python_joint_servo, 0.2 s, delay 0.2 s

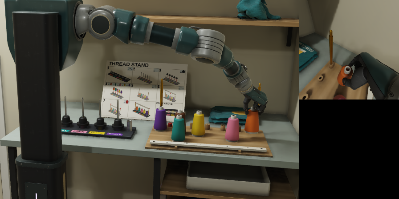R joints 4 80 -27 67 48 -38 96, 445 -713 130, 35 6 -94, 13 -99 -1, 24, tips 15 19 124, 15 72 125, 6 44 63, -10 42 56, -22 41 51. Torso joints 833. Base. Camera -1196 -501 602, 96 14 -26, 15 -99 2
arm.servo_j([0.071, 1.393, -0.463, 1.172, 0.840, -0.666, 1.684])
arm.gripper.move(0.024)
arm.move_thumb(0.015, 0.019, 0.124)
arm.move_index(0.015, 0.072, 0.125)
arm.move_middle(0.006, 0.044, 0.063)
arm.move_ring(-0.010, 0.042, 0.056)
arm.move_little(-0.022, 0.041, 0.051)
torso.move(0.833)
base.move(0.000, 0.000, 0.000)

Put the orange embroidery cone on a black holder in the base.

arm.servo_j([0.165, 1.396, -0.442, 1.361, 0.839, -0.759, 1.566])
arm.gripper.move(0.009)
arm.move_thumb(0.015, 0.033, 0.121)
arm.move_index(0.017, 0.057, 0.122)
arm.move_middle(0.006, 0.045, 0.063)
arm.move_ring(-0.010, 0.044, 0.055)
arm.move_little(-0.022, 0.042, 0.051)
